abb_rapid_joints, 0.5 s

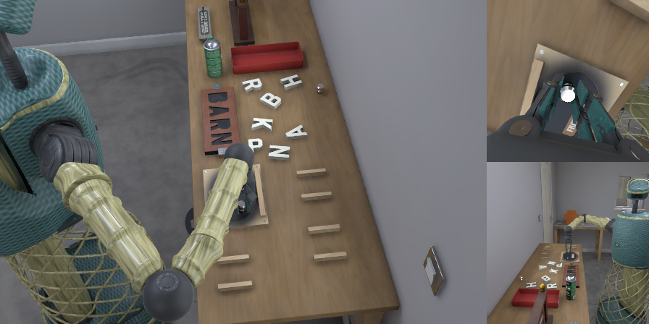R joints 139 88 33 132 -93 -83 155, 486 -437 61, -1 2 -100, -93 37 1, 26. Torso joints 657. Camera 7 -1323 1470, 31 56 -77, 85 -53 -4
MoveAbsJ [139.0,88.2,33.1,132.1,-93.4,-83.0,154.8], vmax, fine, tool0;
g_MoveTo 25.9;
Set_torso [656.9];

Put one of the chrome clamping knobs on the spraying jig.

g_MoveTo 39.1;
